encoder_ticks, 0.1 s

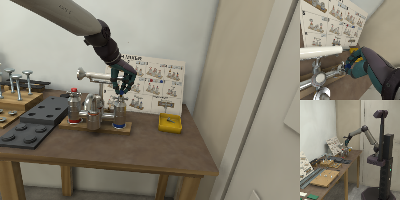R joints -37 33 -48 91 17 29 19, 645 -7 175, 6 2 -100, 89 -46 4, 12, tips 15 31 124, 24 57 126, 6 60 125, -10 42 56, -22 42 51. Torso joints 604. Base. Camera 35 -284 407, 90 23 -36, 29 -95 12
1624,2428,1500,3084,2237,2373,2260,12,15,31,124,24,57,126,6,60,125,-10,42,56,-22,42,51,604,0,0,2048

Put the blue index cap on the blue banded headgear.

1627,2435,1506,3090,2241,2362,2260,0,16,44,120,22,49,123,6,53,123,-10,42,56,-21,41,52,604,0,0,2048
